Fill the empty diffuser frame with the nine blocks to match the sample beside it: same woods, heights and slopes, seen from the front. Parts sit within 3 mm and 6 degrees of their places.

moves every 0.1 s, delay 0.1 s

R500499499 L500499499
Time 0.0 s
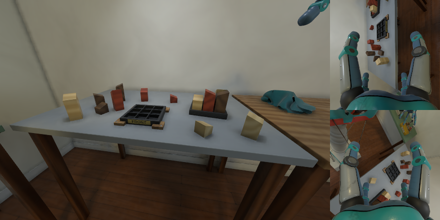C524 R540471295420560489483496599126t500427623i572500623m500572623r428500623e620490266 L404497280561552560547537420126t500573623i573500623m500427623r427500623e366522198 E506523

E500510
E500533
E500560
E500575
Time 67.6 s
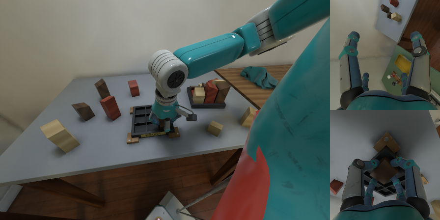C543 R498578315497598517401500483035t500476622i525500622m500524622r475500622e564511335 L396489186490552585592537488126t500573623i573500623m500427623r427500623e430522115 E454543

R500499501i463499474m503465478r535499479
R499499501i463499473m503465478r535499478
R500498501i463499473m503465478r535499478
R501499502i463499474m503465478r535499479
R501500502i463499473m503465478r535499478
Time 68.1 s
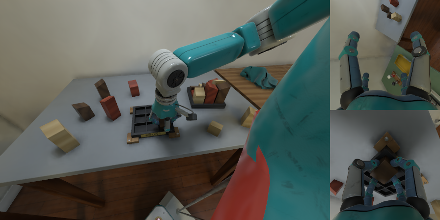C543 R498577315497599516401500483035t500476622i525500622m500524622r475500622e565511335 L396489186490552585592537488126t500573623i573500623m500427623r427500623e430522115 E454543

R501501502i463499473m503465478r535499478
R500502501i463499473m503465478r535499478
R500502500i463499474m503465478r535499479
R500503500i463499474m503465478r535499479
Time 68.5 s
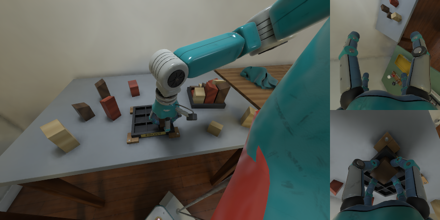C543 R498578315497599517401499483035t500476622i525500622m500524622r475500622e564511335 L396489186490552585592537488126t500573623i573500623m500427623r427500623e430522115 E454543

Ri463499474m503465478r535499479
R501503500i463499474m503465478r535499479
R501502500i463499474m503465478r535499479
R502500500i463499474m503465478r535499479
R503501501i463499474m503465478r535499479
R502500500i463499474m503465478r535499479
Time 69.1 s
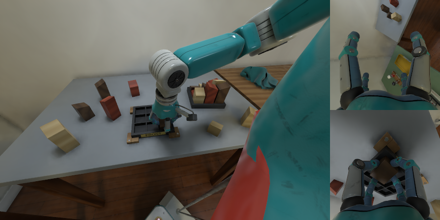C543 R498578315497598517401499483035t500476622i525500622m500524622r475500622e565511335 L396489186490552585592537488126t500573623i573500623m500427623r427500623e430522115 E454543

R502499499i463499474m503465478r535499479
R502500499i463499474m503465478r535499479
R501499498i463499474m503465478r535499479
Ri463499474m503465478r535499479
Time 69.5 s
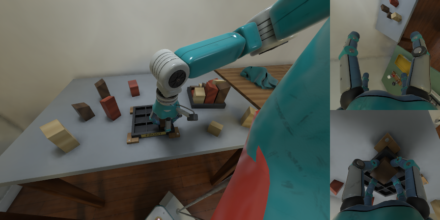C543 R498578315496599517401499483035t500476622i525500622m500524622r475500622e565511334 L396489186490552585592537488126t500573623i573500623m500427623r427500623e430522115 E454543

R500500498i463499473m503465478r535499478
R499501498i463499473m503465478r535499478
Ri463499474m503465478r535499479
R500502499i463499474m503465478r535499479
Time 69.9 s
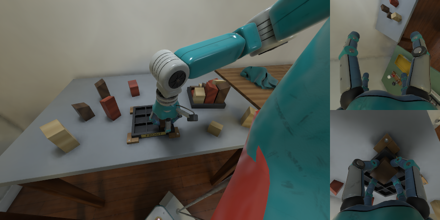C543 R498578314497598517401500483035t500475622i525500622m500524622r475500622e565511334 L396489186490552585592537488126t500573623i573500623m500427623r427500623e430522115 E454543

R499501499i463499474m503465478r535499479
R498500498i463499474m503465478r535499479
R497500499i463499474m503465478r535499479
Ri463499474m503465478r535499479
R497498500i463499474m503465478r535499479
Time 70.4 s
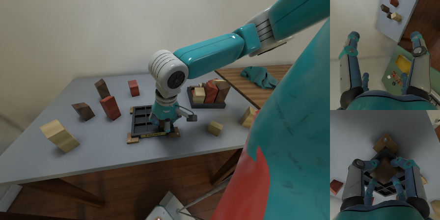C543 R498578314497599517401500483035t500475622i525500622m500524622r475500622e564511334 L396489186490552585592537488126t500573623i573500623m500427623r427500623e430522115 E454543

R497499501i463499474m503465478r535499479
R497499501i463499474m503465478r535499479
R496498502i463499474m503466478r535499479
R498498501i463499474m503466478r535499479
